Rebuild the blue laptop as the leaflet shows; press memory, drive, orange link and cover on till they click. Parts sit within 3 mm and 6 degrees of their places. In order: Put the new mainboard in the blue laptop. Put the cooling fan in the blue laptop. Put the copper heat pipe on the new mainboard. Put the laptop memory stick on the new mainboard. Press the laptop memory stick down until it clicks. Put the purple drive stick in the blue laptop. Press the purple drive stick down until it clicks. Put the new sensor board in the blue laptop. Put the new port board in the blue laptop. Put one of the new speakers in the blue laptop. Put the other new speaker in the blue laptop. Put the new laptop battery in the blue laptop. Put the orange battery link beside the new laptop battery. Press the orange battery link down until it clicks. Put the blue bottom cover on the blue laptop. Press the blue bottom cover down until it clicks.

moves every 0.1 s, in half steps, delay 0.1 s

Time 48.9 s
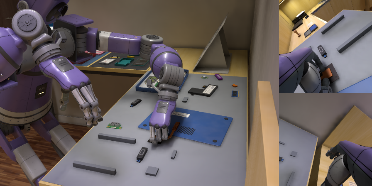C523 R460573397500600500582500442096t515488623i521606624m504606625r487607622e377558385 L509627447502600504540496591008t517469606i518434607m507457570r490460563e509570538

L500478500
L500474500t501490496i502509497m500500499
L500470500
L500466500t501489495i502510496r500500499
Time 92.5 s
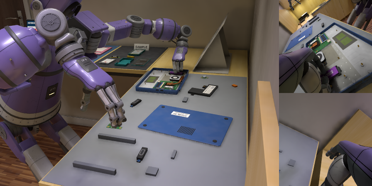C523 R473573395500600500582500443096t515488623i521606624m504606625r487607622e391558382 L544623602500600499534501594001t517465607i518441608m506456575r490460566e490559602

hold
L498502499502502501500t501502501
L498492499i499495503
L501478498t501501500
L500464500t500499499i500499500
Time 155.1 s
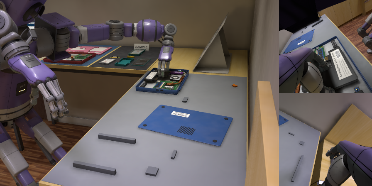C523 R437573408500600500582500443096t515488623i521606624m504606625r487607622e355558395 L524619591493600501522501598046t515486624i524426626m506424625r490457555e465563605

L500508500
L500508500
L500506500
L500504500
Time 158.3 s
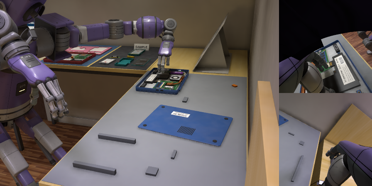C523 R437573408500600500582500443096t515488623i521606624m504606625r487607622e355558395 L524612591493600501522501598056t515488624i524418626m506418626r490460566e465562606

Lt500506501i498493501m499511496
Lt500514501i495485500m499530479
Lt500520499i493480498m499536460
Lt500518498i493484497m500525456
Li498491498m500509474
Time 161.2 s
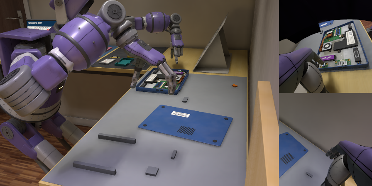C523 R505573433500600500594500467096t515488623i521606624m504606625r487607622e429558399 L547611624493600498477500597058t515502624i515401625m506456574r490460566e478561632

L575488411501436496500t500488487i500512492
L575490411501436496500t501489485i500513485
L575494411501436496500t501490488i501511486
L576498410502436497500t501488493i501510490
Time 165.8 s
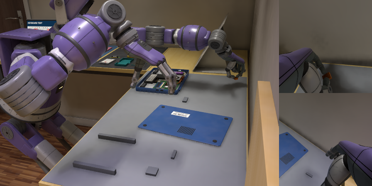C523 R505573433500600500594500467096t515488623i521606624m504606625r487607622e429558399 L607617556500600500407500463004t518468607i519442609m507456566r490459559e515567578

L496500499500498500500i501510494m500499498r500499498e498492506
L469494505500492500500
L437486515500484500500
L407482526500474500500
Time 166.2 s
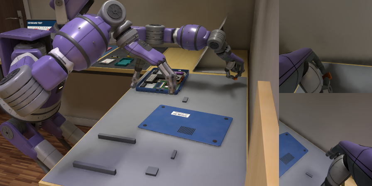C523 R505573432500600500594500467096t515488623i521606624m504606625r487607622e429558399 L603617556500600500409500459004t518468607i518442609m507455564r490457557e513566587

L388480527500468500500
L377482529499466502500e463490584
L374486529499466502500e464488573
L374490529500466503500t500489494i502510494m500500499r500499499
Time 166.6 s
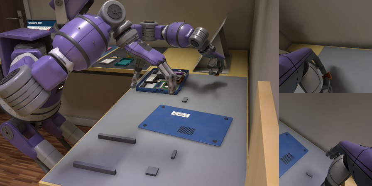C523 R505573433500600500594500467096t515488623i521606624m504606625r487607622e429558399 L579613562501600499420501440004t518468607i518442609m507455563r490457557e505564605

L374494529500466503500
L374498529500466503500
L373504531500466503500e466498542
L374508529500466503500e468498536
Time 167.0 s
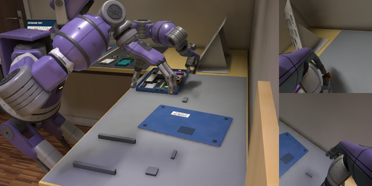C523 R505573433500600500594500467096t515488623i521606624m504606625r487607622e429558399 L552612568501600500437501422004t518468607i518442609m507455563r490457556e498564615

L377512529500466503500e472486531
L377516529500466503500e473464533
L384520529500468503500e478460523
L412528522500476503500e485478514
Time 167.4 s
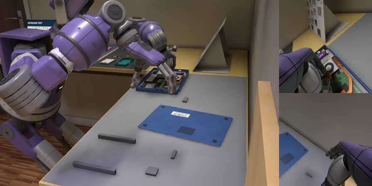C523 R505573433500600500594500467096t515488623i521606624m504606625r487607622e429558399 L526615574502600500457500409004t518468607i518442609m507455563r490457556e492559622

L446534512500484503500
L475526507
hold
hold
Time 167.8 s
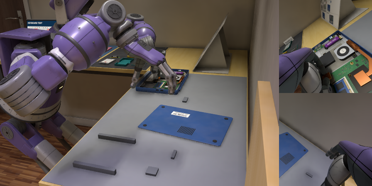C523 R505573433500600500594500467096t515488623i521606624m504606625r487607622e429558399 L516620576501600500466500406004t518468607i518442609m507455563r490457556e490559623

hold
L500502500
L498506499
L498508499
L498508499499502502500
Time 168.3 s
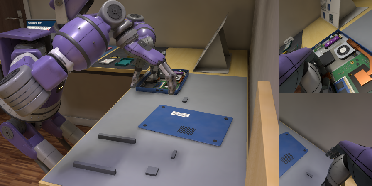C523 R505573433500600500594500467096t515488623i521606624m504606625r487607622e429558399 L516621576500600500466500406004t518468607i518442609m507455563r490457556e491559623

L500508500
L500508500500500500500
L500508500
L500506500
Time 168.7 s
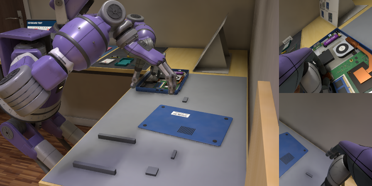C523 R505573433500600500594500467096t515488623i521606624m504606625r487607622e429558399 L516623576500600500466500406004t518468607i518442609m507455563r490457556e491560623

L500504500
L500506500
hold
L500500500
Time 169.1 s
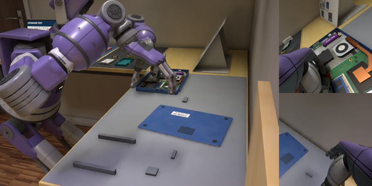C523 R505572433500600500594500467096t515488623i521606624m504606625r487607622e429558399 L516623576500600500466500406004t518468607i518441609m507455563r490457556e491560623

hold
hold
hold
hold
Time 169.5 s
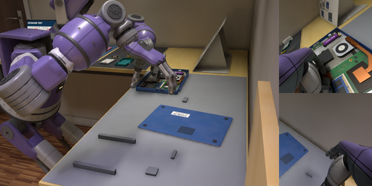C523 R505573433500600500594500467096t515488623i521606624m504606625r487607622e429558399 L516623576500600500466500406004t518468607i518441609m507455563r490457556e491560623

hold
hold
L499500502
hold
hold
L499502502
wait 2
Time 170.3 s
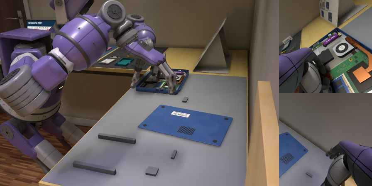C523 R505573433500600500594500467096t515488623i521606624m504606625r487607622e429558399 L516623576500600500466500406004t518468607i518441609m507455563r490457556e491560623

L499500502
hold
hold
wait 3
L499502502t500495497i501505497
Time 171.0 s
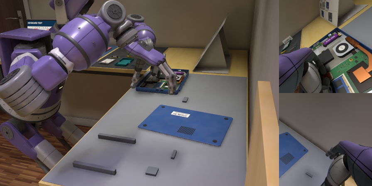C523 R505573433500600500594500467096t515488623i521606624m504606625r487607622e429558399 L516623576500600500466500406004t518468607i518441609m507455563r490457556e491560623

Lt501500500i500501500
Lt500501500i500499500
Lt500502500i500498500
L500498500t499503500i499497500
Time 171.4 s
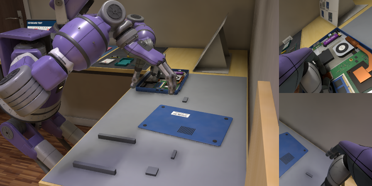C523 R505573433500600500594500467096t515488623i521606624m504606625r487607622e429558399 L515623576500600500466500406005t519468607i518441609m507455563r490457556e490560623

L500492500t500504500i500496500
L500486500t499503500i499495500m500501504r500502504
L500486500t500501499i500496499m500501506r500503506
Lr500503507
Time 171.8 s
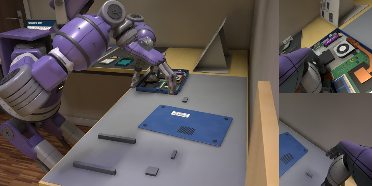C523 R505573433500600500594500467096t515488623i521606624m504606625r487607622e429558399 L515621576500600500466500406011t518472607i518436608m507456565r490458558e490560623

L502496501t500499500m500500506r500501505
Lm500500506r500500504
hold
Lr500500502
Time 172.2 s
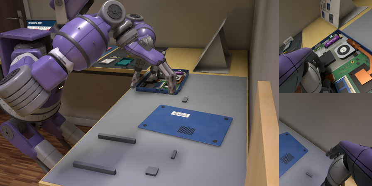C523 R505573433500600500594500467096t515488623i521606624m504606625r487607622e429558399 L515621577500600500466500406011t518472607i518435608m507456572r490460565e490559623

Ri499500500m500493500r500499500
Ri497500500m500467494r500480501
Ri495500500m501444473r501448487
Ri495500500m502449457r502437457
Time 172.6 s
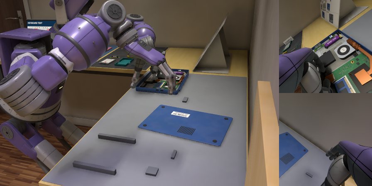C523 R505573433500600500594500467092t515488623i519606624m504585623r487595623e429558399 L515621577500600500466500406011t518472607i518435608m507456574r490460566e490559623

Rm501471460r502457447
Rr502485460
Rr501498486
Rm501500494r500500494
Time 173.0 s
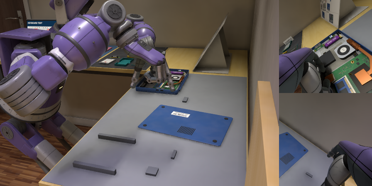C523 R505573433500600500594500467071t515488623i515605624m506544579r490540570e429558399 L515621577500600500466500406011t518472607i518435608m507456574r490460566e490559623

hold
hold
R502502504503500500500
R505504514507500500500
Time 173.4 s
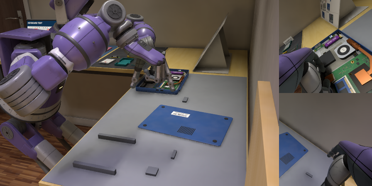C523 R505573433500600500594500467072t515488623i515605624m507544574r490540566e429558399 L515621577500600500466500406011t518472607i518435608m507456574r490460566e490559623

R507508528516500499500
R511512546526498499500e504506501
R514516562536500499500e506504502
R515516578546502502500e512508504
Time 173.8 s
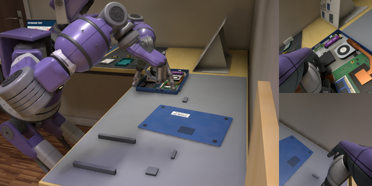C523 R507575441500599514594504467072t515488623i515605624m507544574r490540566e430559399 L515621576500600500466500406011t518472607i518435608m507456574r490460566e490559623

R514514592556504504500e512508504
R513510604567506510500e514510505
R509500613575510516500e520516507
R505488621587514524500e521522508
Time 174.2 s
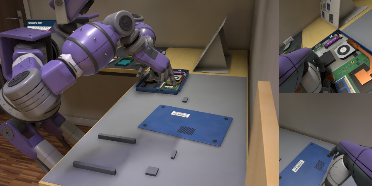C523 R509576463497583555592524470072t515488623i515605624m507544574r490540566e434561401 L515620576500600500466500406011t518472607i518435608m507456574r490460566e490560623

R505474621595520533500e520520510
R507458612600524544500e520520510
R511448603606528555500e522524511
R522438588612532570500e522530514
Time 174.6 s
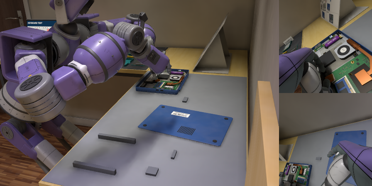C523 R510568490493527596576564488072t515488623i515605624m507544574r490540566e439566403 L515621576500600500466500406011t518472607i518435608m507456574r490460566e490560623

R535436563613532583500e523530517
R552442541618534597500e523530517
R570460517618534607500e523532517
R584484494618534617500e521534518
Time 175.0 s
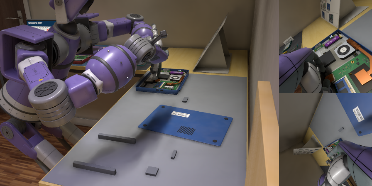C523 R520552501526452583526587542072t515488623i515605624m507544574r490540566e444572407 L515621576500600500466500406011t518472607i518435608m507456574r490460566e490559623

R593516479618534624500e522534521
R591548470613534623500
R584574467611534622500
R570592469609536618500
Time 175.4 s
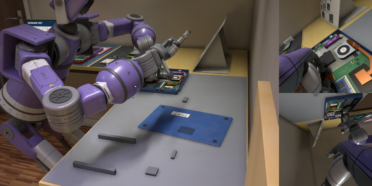C523 R542558495589460523487526596072t515488623i515605624m507544574r490540566e449578411 L515621577500600500466500406011t518472607i518435608m507456574r490460566e490559623

R549600477601538612500
R527596487595538604500e522510521
R505582496583538593500e523498517
R486564502572540585500e522492514
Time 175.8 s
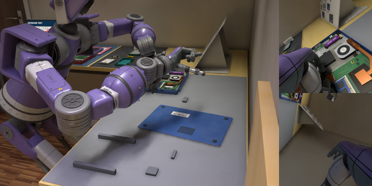C523 R551581489593535493523455587072t515488623i515605624m507544574r490540566e453582416 L516620577500600500466500406011t518472607i518435608m507456574r490460566e490559623

R470548510560538577500e524488515
R457532515549536568500e524482515
R448518516538532560500e522480511
R441508516528530556500e522476511
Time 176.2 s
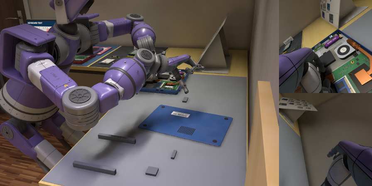C523 R543592492559581497569451553072t515488623i515605624m507544574r490540566e458579418 L516621577500600500466500406011t518472607i518435608m507456574r490460566e490559623

R438506514522526551500e520474510
R437502511514522545500
R434500509509520542500
R439498505504518535500
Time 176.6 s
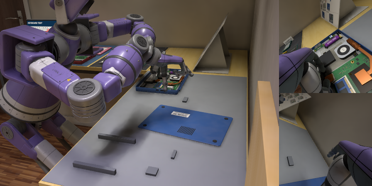C523 R528594495526596502591474532072t515488623i515605624m507544574r490540566e461574420 L515621577500600500466500406011t518472607i518435608m507456574r490460566e490560623

R446496502501516528500
R453498500499514524500
R460498498497510520500
R470496497497506515500
